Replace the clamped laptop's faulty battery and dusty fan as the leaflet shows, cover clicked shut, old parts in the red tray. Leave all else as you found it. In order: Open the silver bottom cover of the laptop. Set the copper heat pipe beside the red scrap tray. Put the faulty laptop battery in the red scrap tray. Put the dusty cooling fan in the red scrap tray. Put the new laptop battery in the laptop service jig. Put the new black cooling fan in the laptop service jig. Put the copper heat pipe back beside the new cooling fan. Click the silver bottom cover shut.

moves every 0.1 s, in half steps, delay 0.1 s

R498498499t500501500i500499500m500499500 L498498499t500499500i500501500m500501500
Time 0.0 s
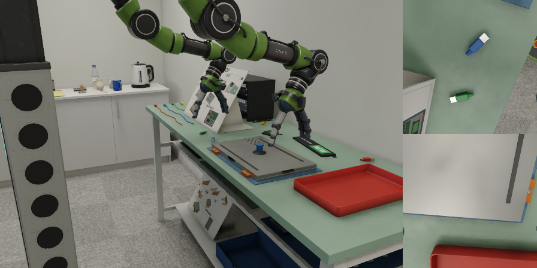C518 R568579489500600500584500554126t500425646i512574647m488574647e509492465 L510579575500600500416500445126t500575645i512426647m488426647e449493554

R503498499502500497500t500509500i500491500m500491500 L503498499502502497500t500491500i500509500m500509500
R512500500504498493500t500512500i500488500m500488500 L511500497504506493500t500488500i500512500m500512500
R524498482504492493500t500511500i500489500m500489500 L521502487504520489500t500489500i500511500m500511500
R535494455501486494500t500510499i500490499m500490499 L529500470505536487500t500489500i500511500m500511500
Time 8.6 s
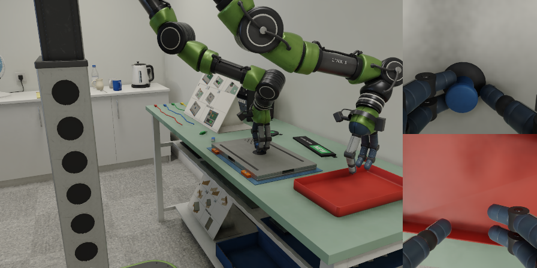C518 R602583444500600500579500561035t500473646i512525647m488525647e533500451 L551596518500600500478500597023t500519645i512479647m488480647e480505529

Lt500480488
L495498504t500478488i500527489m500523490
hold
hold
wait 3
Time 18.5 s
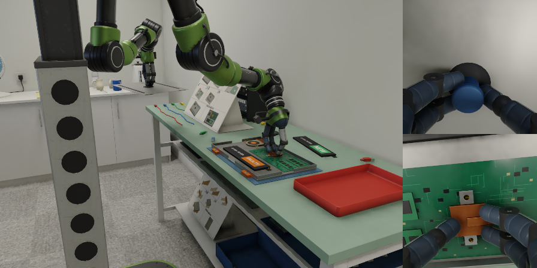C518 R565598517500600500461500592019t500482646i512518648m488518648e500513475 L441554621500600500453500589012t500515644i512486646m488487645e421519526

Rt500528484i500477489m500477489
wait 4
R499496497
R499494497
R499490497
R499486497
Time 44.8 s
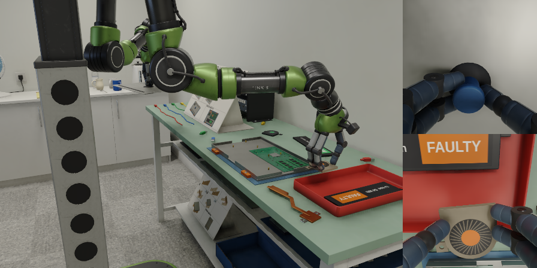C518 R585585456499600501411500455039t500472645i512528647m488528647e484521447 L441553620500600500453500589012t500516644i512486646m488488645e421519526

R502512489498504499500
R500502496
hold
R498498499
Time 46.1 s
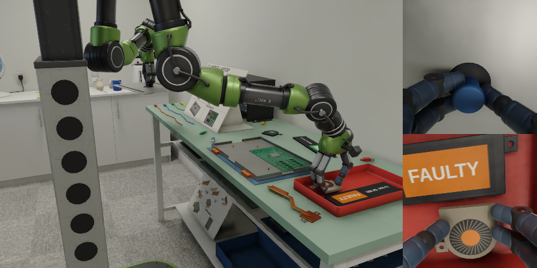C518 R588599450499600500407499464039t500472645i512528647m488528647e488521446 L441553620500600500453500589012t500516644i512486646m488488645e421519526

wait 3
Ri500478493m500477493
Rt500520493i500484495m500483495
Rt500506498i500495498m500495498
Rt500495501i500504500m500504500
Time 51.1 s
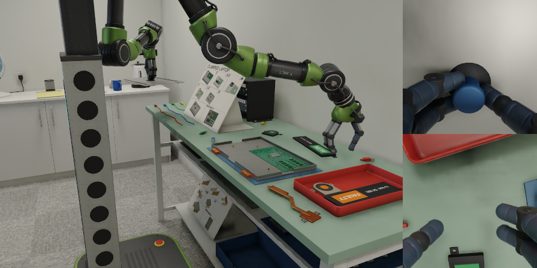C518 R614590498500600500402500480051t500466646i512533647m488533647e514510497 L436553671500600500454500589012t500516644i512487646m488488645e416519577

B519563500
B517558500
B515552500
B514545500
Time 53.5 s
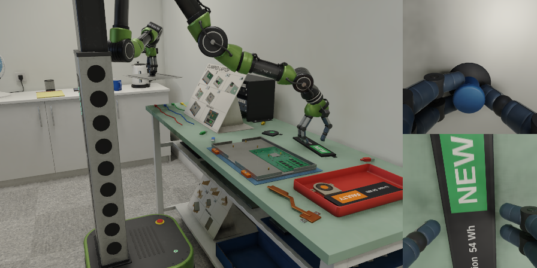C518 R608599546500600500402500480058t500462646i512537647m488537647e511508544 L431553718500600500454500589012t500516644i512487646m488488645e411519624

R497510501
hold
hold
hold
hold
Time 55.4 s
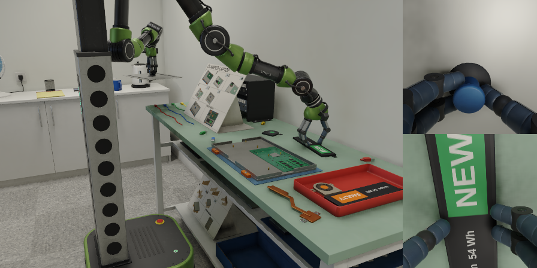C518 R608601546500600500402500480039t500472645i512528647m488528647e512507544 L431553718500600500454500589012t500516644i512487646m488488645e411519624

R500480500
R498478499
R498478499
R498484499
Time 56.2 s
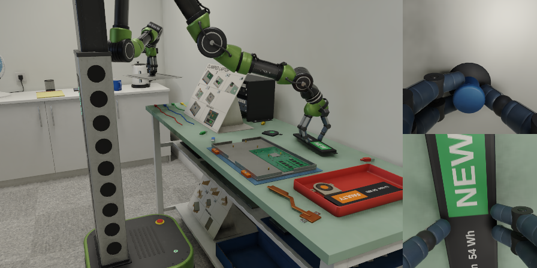C518 R608597546500600500402500480039t500472645i512528647m488528647e510509544 L431553718500600500454500589012t500516644i512487646m488488645e411519624

R496470500
R485446494
R470428485500498500500
R437428469500496500500
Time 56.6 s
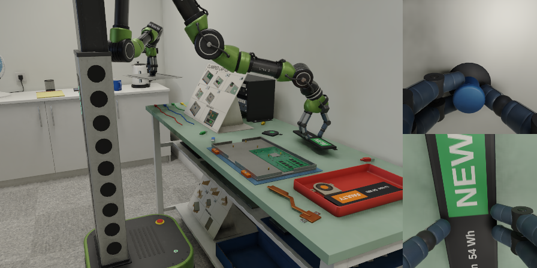C518 R607592546500600500402500480039t500472645i512528647m488528647e508510544 L431553718500600500454500589012t500516644i512487646m488488645e411519624

R407444453500492500500
R383466442500492500500
R375482437500490500500
R373492436501490503500
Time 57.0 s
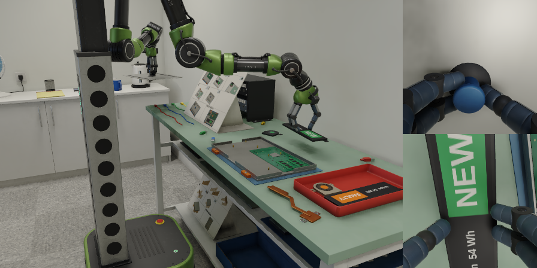C518 R593584538501600500403501476039t500472645i512528647m488528647e492517542 L431553718500600500454500589012t500516644i512487646m488488645e411519624

R371496435501490503500
R373498436501490503500
R371498435500490500500
R373498436500488500500
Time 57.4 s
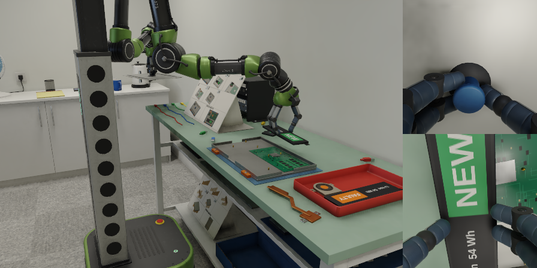C518 R572583528500600500404500471039t500472645i512528647m488528647e473521542 L431553718500600500454500589012t500516644i512487646m488488645e411519624

R371500435499488502500
R373506436499490502500
R376514438499490502500
R393534445499492502500
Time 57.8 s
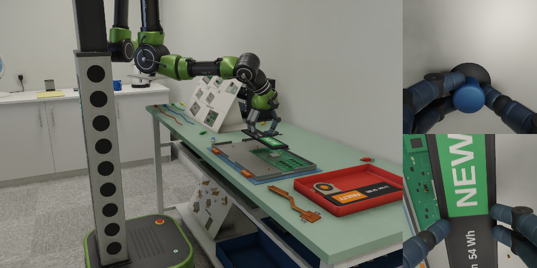C518 R552584518500600500406500465039t500472645i512528647m488528647e458522546 L431553718500600500454500589012t500516644i512487646m488488645e411519624

R412550456499494502500
R444554473499496502500
R470548485
R490530494
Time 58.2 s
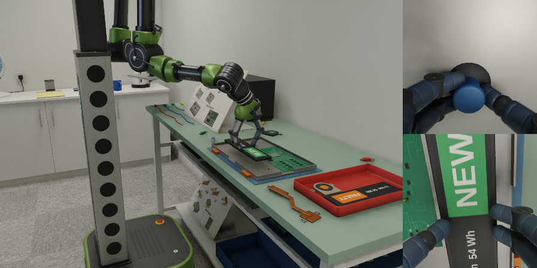C518 R538591511499600500408499462039t500472645i512528647m488528647e452521551 L431553718500600500454500589012t500516644i512487646m488488645e411519624

R497514498500500500500
hold
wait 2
R498500499
R500504500
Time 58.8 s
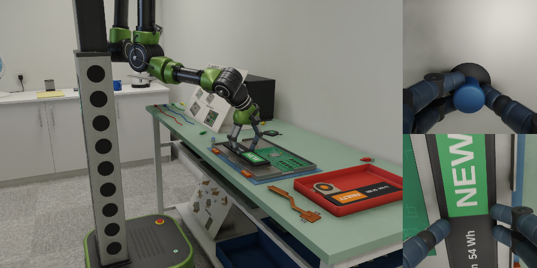C518 R538594511499600500408499461039t500472645i512528647m488528647e452521551 L431553718500600500454500589012t500516644i512487646m488488645e411519624

R500508500
R500510500
R498512499
R498514499
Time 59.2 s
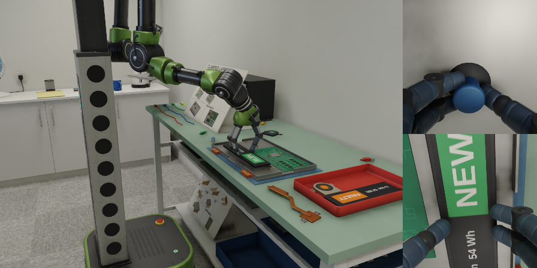C518 R538596511499600500408499461039t500472645i512528647m488528647e452521551 L431553718500600500454500589012t500516644i512487646m488488645e411519624

R497514501
R498512499
hold
hold
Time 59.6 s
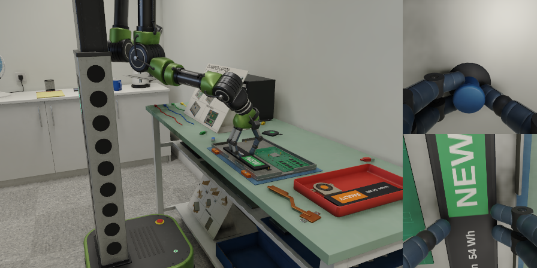C518 R538598511499600500408499461039t500472645i512528647m488528647e452521551 L431553718500600500454500589012t500516644i512487646m488488645e411519624

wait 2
R498504499t500529488
Rt500521492i500483495m500483495
Rt500506498i500495498m500495498
Rt500495500i500503500m500503500
Rt500493500i500505500m500505500
Rt500492501
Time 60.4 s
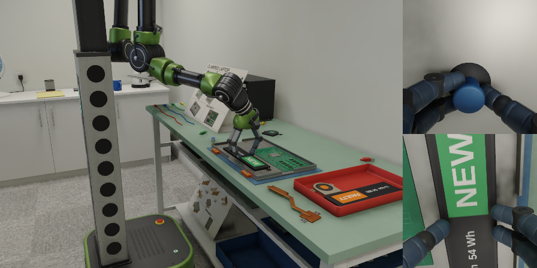C518 R538598511499600500408499461040t500472645i512529646m488529646e453521551 L431554718500600500454500589012t500516644i512487646m488488645e411519624

Rt500493501i500505501m500505501
Ri500502500m500503500
R498498499m500501500 Li500515493
R498486499i500499500m500499500
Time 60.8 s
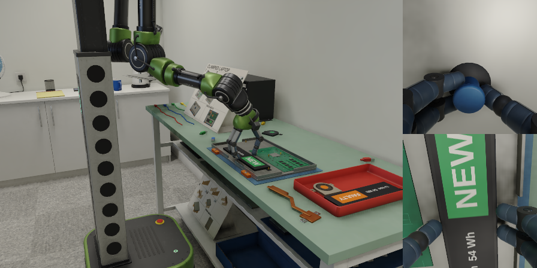C518 R538599511499600500408499461053t500464646i512534647m488534647e453521551 L431553718500600500454500589012t500516644i512487646m488488645e411519624

R499468502500498500500t500506499i500495499m500495499
R503440511500492500500t500509498i500494499m500493499
R511418525500482500500t500503500i500498500m500498500
R529422558500458500500t500498501i500503501m500503501
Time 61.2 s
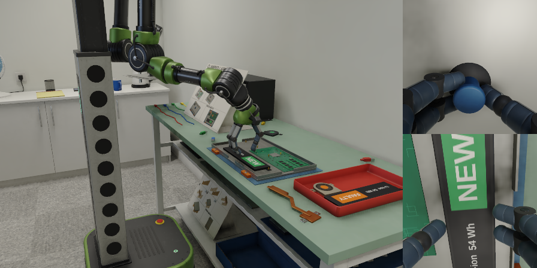C518 R538593511499600500409499459043t500469645i512529646m488529646e452521551 L431553718500600500454500589012t500516644i512487645m488488645e411519624

R545442590502434501500t500496501
R557468618502416501500
R563484631503406499500i500501500m500501500
R567494636503402499500
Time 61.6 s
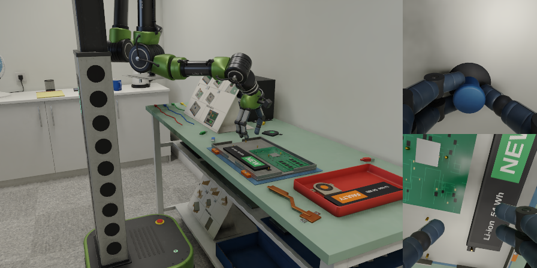C518 R545584525499600499428499430050t500466646i512533647m488533647e453522548 L431553718500600500454500589012t500516644i512487645m488488645e411519624

R567498636503402499500
R566498637504402500500
R566498637504402500500
R566498637504400500500
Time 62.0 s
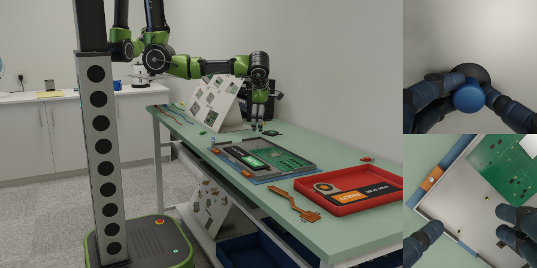C518 R556584547500600499475499403050t500466646i512533647m488533647e465522544 L431553718500600500454500589012t500516644i512487645m488488645e411519624

R566498637503400499500
R566500637503400499500
R565504636503402499500
R561516627502410501500
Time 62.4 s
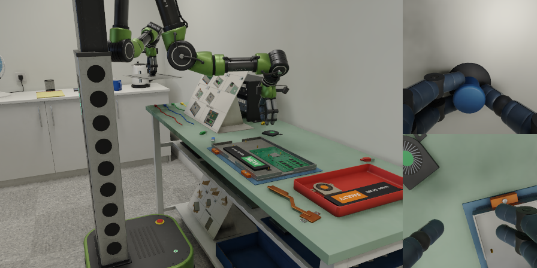C518 R567584569500600499530499405050t500466646i512533647m488533647e484519545 L431553718500600500454500589012t500516644i512487645m488488645e411519624

R554526612502420501500
R535534580502444501500
R520534546503466499500
R505524519
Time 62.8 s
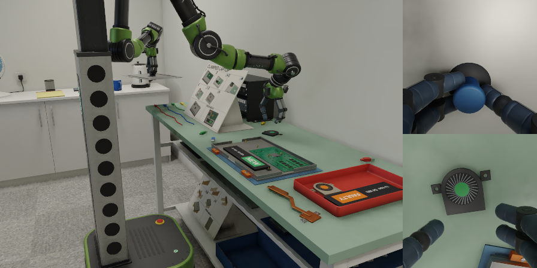C518 R575589586499600500566500425050t500466646i512533647m488533647e505511554 L431554718500600500454500589012t500516644i512487645m488488645e411519624

hold
hold
R498500499500500500500
hold
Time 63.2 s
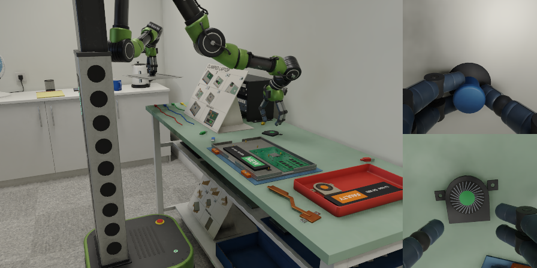C518 R576591588500600500569500428050t500466646i512533647m488533647e508509555 L431553718500600500454500589012t500516644i512487645m488488645e411519623

hold
hold
R498510499t500498500i500503500m500503500
R496522500
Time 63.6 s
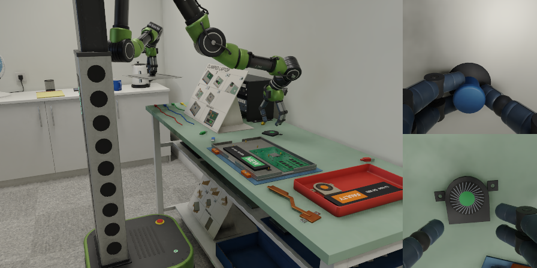C518 R576591588500600500569500427050t500466646i512533647m488533647e508509556 L431553718500600500454500589012t500516644i512487645m488488645e411519624

R494540499t500498500
R493550500
R494550499
R496538500 Lt500486494
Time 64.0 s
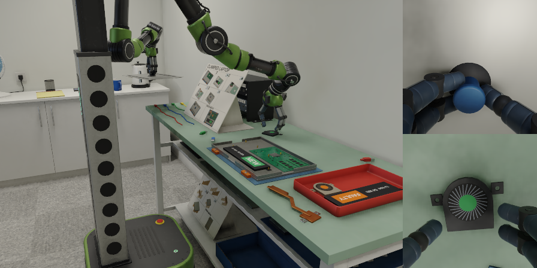C518 R575598588499600500569500427054t500464646i512535647m488535647e510508556 L431553718500600500454500589012t500516644i512487645m488488645e411519624

R497522498
hold
R498502499
hold
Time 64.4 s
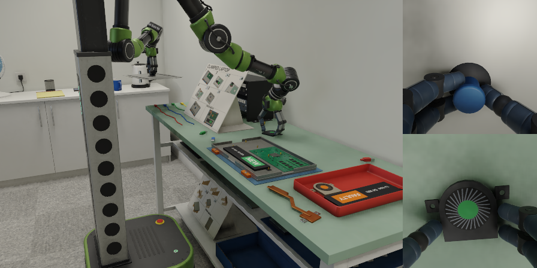C518 R575602588500600500569500427055t500464646i512535647m488535647e513506557 L431553718500600500454500589012t500516644i512487645m488488645e411519624

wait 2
Rt500508500i500491500m500491500
Rt500512500i500488500m500488500
Rt500512500i500488500m500488500
Rt500506499i500495499m500495499
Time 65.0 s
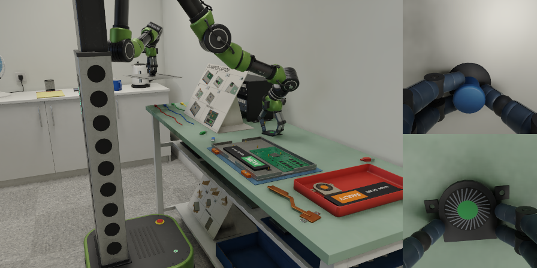C518 R575602588500600500569500427045t500469646i512531647m488531647e513506557 L431553718500600500454500589012t500516644i512487645m488488645e411519624

Rt500507498i500495499m500495499
R497502498500500500500t500508497i500495498m500495498
R498500499i500494498m500494498
R498498499t500509497i500493498m500493498
R498494499
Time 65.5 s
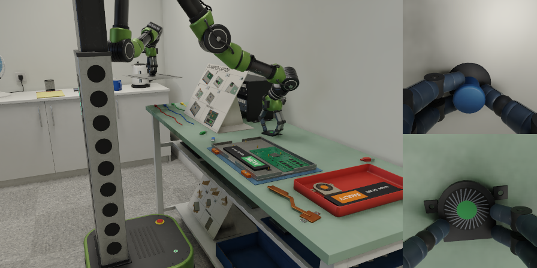C518 R575601588500600500569500427039t500471645i512528646m488528647e513506557 L431554718500600500454500589012t500516644i512487645m488488645e411519624

R498488499t500511497i500492498m500491498
R498482499
R498478499t500513497i500490498m500490498
R497482498
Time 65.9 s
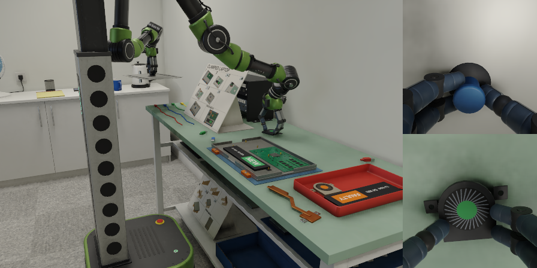C518 R576600588500600500569500427039t500471645i512528646m488528647e512507557 L431553718500600500454500589012t500516644i512487645m488488645e411519624

R497488498t500515496i500489497m500489497
hold
Rt500516495i500487496m500487496
hold
Rt500518494i500486496m500486496
R498496499
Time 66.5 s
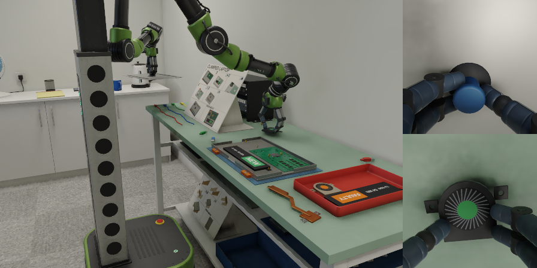C518 R575598588500600500569500427039t500472645i512528647m488528647e510508556 L431553718500600500454500589012t500516644i512487645m488488645e411519624

R498486499t500520494i500484496m500484496
R498470499500498500500
R496442495500488500500t500521493i500483495m500483495
R493422489500476500500
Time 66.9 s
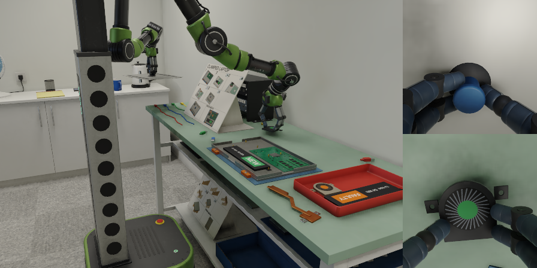C518 R575595588500600500569500428039t500472645i512528647m488528647e510508556 L431553718500600500454500589012t500516644i512487645m488488645e411519624

R490428478500456496500t500523492i500481494m500481494
R494448471500438493500
R505476468499430486500t500524491i500480494m500480494
R519494472499428478500
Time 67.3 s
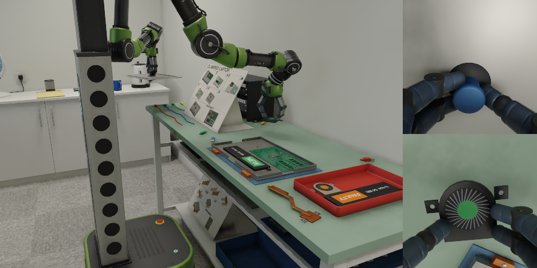C518 R574585584503600501585498447039t500472645i512528647m488528647e506510555 L431553718500600500454500589012t500516644i512487645m488488645e411519624

R525504473498428476500t500526490i500479493m500479493
R524506475496426475500
R516506472494422478500t500527489i500477493m500477493
R508504470491418479500
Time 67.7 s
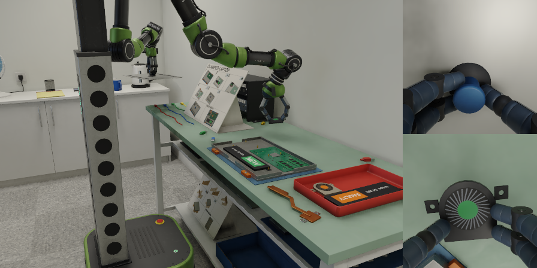C518 R579586580515599503598485485039t500472645i512528647m488528647e505511555 L431553718500600500454500589012t500516644i512487645m488488645e411519624

R501502466488416484500
R491500463486414488500
R481498461485414494500
R471496458482414499500
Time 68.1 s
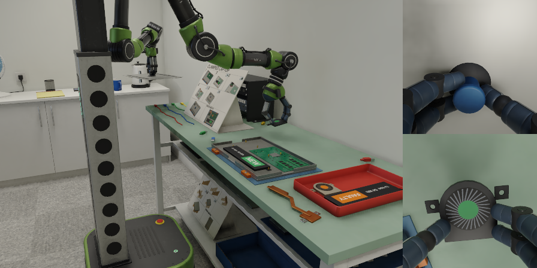C518 R579586575522597507592477532039t500472645i512529647m488529647e502513555 L431553718500600500454500589012t500516644i512487645m488488645e411519624

R459494455481416505500
R449492452481418510500
R438490451479422516500
R430490448482426520500
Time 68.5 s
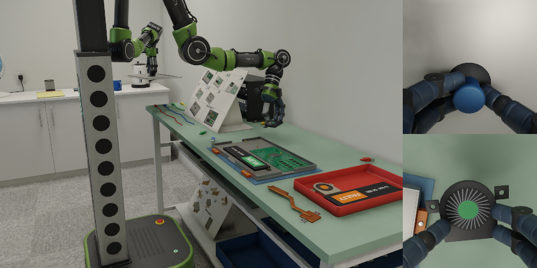C518 R573585568516598506567484572039t500473645i512529647m488529647e494516554 L431553718500600500454500589012t500516644i512487645m488488645e411519624

R424490447483428522500
R425490445487428523500
R438492448489422515500
R454496451493418508500
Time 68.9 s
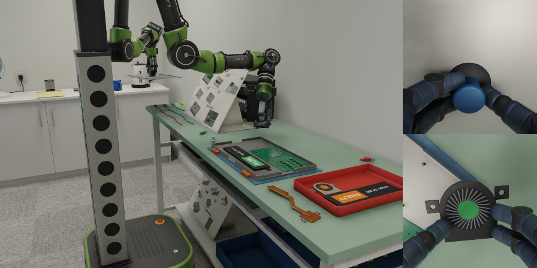C518 R561584559503600502533497594039t500473645i512529647m488529647e484519551 L431553718500600500454500589012t500516644i512487645m488488645e411519624

R467504453496414502500
R473512455498414499500
R476534458498420499500
R479552465499432497500
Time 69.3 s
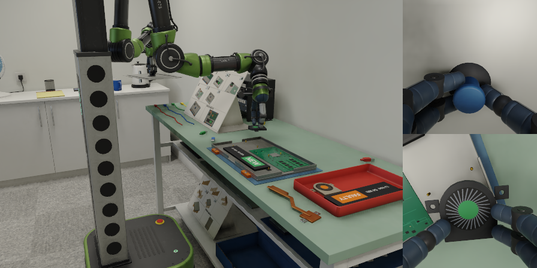C518 R556585552500600501486499599039t500473645i512529647m488529647e472521547 L431553718500600500454500589012t500516644i512487645m488488645e411519624

R485558478499454497500
R491552488501476498500
R496532495
R498516499
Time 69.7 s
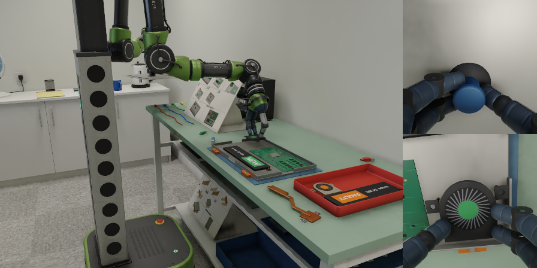C518 R554593548501600501462500592039t500473645i512529647m488529647e464522545 L431553718500600500454500589012t500516644i512487645m488488645e411519624

hold
hold
hold
R498502499
R498504499
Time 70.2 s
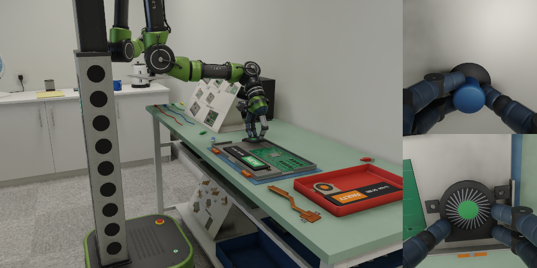C518 R554595548501600501462500592039t500473645i512529647m488529647e464522545 L431553718500600500454500589012t500516644i512487645m488488645e411519624

R498508499502500501500
R498510499
R498514499
R498514499
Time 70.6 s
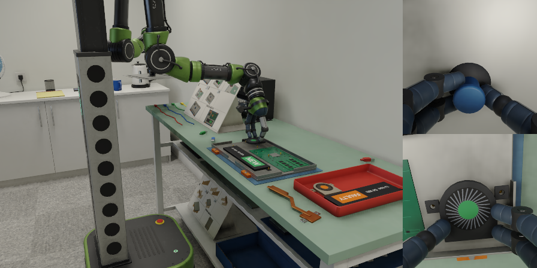C518 R554596548500600502462499592039t500473645i512529647m488529647e464522545 L431553718500600500454500589012t500516644i512487645m488488645e411519624

R498514499
R497512498
R498508499
hold
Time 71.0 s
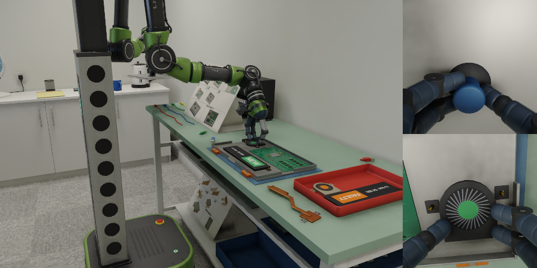C518 R554598548500600502462499592039t500473645i512529647m488529647e465522545 L431553718500600500454500589012t500516644i512487645m488488645e411519624

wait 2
Rt500524491i500479493m500479493
Rt500513497i500489497m500489497
Rt500499500i500500499m500500499
Rt500494501i500504500m500504500
Rt500493501i500505500m500505500
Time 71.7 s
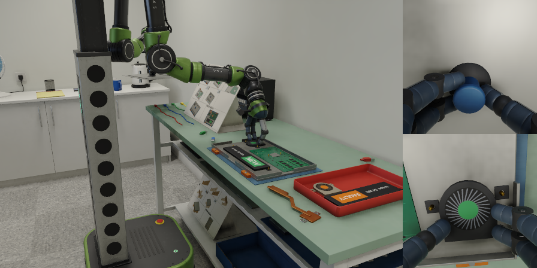C518 R554599548500600502462498592040t500472645i512529646m488529647e465522545 L431554718500600500454500589012t500516644i512487645m488488645e411519624

Rt500492501i500505500m500505500
Rt500492501
Ri500501500m500501500
R497494498
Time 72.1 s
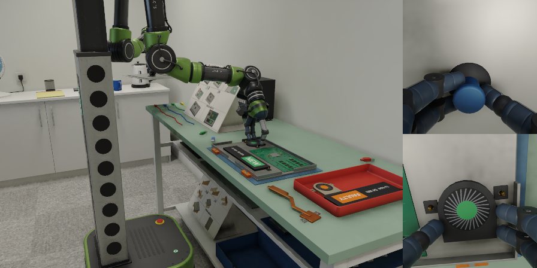C518 R554599548500600501462499592052t500464646i512534646m488534647e465522545 L431554718500600500454500589012t500516644i512487645m488488645e411519624

R497480498t500500499i500499500m500499500
R498456496t500503500
R497424489500498500500
R493416464500490500500
